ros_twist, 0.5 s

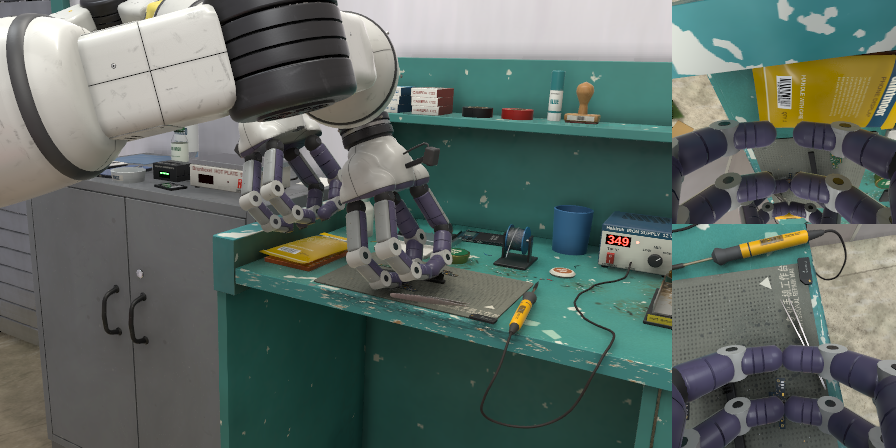R 804 -332 17, 16 -39 -90, -92 -39 0, 0, tips 29 -12 210, 29 10 210, -29 12 210, -29 -12 210. L 707 -132 71, 16 -39 -91, 92 38 0, 15, tips 29 21 211, 29 -20 210, -29 -21 210, -29 20 210. Camera 240 -1140 354, 45 86 -24, 89 -46 2

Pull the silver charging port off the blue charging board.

right_twist: {linear: {x: -0.001, y: 0.000, z: -0.004}, angular: {x: 0.00, y: 0.00, z: 0.00}}
right_gripper: {position: 0.000}
right_thumb: {thumb_x: 0.000, thumb_y: 0.000, thumb_z: 0.000}
right_index: {index_x: 0.000, index_y: 0.000, index_z: 0.000}
right_middle: {middle_x: 0.000, middle_y: 0.000, middle_z: 0.000}
right_ring: {ring_x: 0.000, ring_y: 0.000, ring_z: 0.000}
left_twist: {linear: {x: 0.000, y: 0.000, z: 0.000}, angular: {x: 0.00, y: 0.00, z: 0.00}}
left_gripper: {position: 0.016}
left_thumb: {thumb_x: 0.000, thumb_y: 0.000, thumb_z: 0.000}
left_index: {index_x: 0.000, index_y: 0.000, index_z: 0.000}
left_middle: {middle_x: 0.000, middle_y: 0.000, middle_z: 0.000}
left_ring: {ring_x: 0.000, ring_y: 0.000, ring_z: 0.000}
